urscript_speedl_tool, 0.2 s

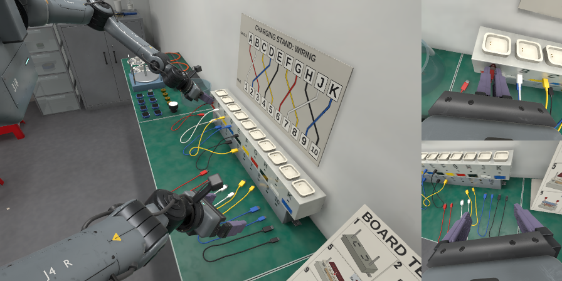R 36 517 385, 58 64 50, 65 0 -76, 94. L -4 587 1055, 72 65 27, 35 0 -94, 12. Base. Camera 713, 0 61 79, 100 -1 0

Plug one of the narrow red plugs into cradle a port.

speedl(in_tool([0.000, 0.000, 0.000, 0.00, 0.00, 0.00]), a=5) # right
rq_move(0) # right
speedl(in_tool([-0.001, 0.005, -0.001, 0.01, 0.01, -0.01]), a=5) # left
rq_move(175) # left
set_base([0.000, 0.000, 0.00])
